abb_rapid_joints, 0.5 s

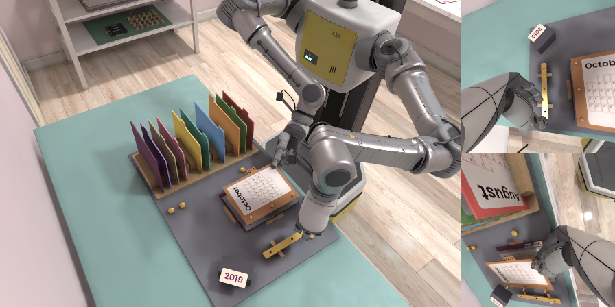R joints 114 10 -95 92 -114 66 87, 567 213 63, 89 40 -21, -12 -23 -97, 0, tips 18 46 133, 18 58 135, 7 48 68, -11 47 60. L joints 65 69 -46 92 86 -104 61, 634 402 94, -51 -23 -83, -75 -36 56, 32, tips 15 -27 134, 25 -75 135, 7 -75 135, -11 -44 71. Torso joints 521. Base. Camera 1092 633 853, -43 -51 -75, -77 64 1
T_ROB_R: MoveAbsJ [114.3,10.4,-94.9,92.0,-114.4,65.6,87.3], vmax, fine, tool0;
T_ROB_R: g_MoveTo 0.0;
T_ROB_R: Set_thumb [17.9,46.0,133.2];
T_ROB_R: Set_index [17.9,58.0,135.4];
T_ROB_R: Set_middle [6.8,48.4,68.1];
T_ROB_R: Set_ring [-10.8,47.0,60.0];
T_ROB_L: MoveAbsJ [65.2,68.6,-45.6,92.3,86.0,-103.5,61.0], vmax, fine, tool0;
T_ROB_L: g_MoveTo 32.2;
T_ROB_L: Set_thumb [14.6,-26.5,134.3];
T_ROB_L: Set_index [25.4,-75.1,135.1];
T_ROB_L: Set_middle [6.6,-74.7,135.3];
T_ROB_L: Set_ring [-10.8,-43.6,71.2];
Set_torso [520.6];
Set_base [0.0,0.0,0.0];

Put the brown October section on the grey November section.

T_ROB_R: MoveAbsJ [114.7,9.5,-95.1,90.6,-112.5,66.6,84.9], vmax, fine, tool0;
T_ROB_R: Set_thumb [20.9,83.1,111.1];
T_ROB_R: Set_index [27.9,12.0,102.4];
T_ROB_R: Set_middle [6.8,48.4,67.9];
T_ROB_R: Set_ring [-10.8,47.0,60.1];
T_ROB_L: g_MoveTo 32.4;
T_ROB_L: Set_thumb [14.5,-26.4,133.9];
T_ROB_L: Set_index [25.4,-75.3,135.2];
T_ROB_L: Set_middle [6.6,-75.5,135.4];
T_ROB_L: Set_ring [-10.8,-44.0,71.4];
Set_base [-0.1,-0.1,0.0];
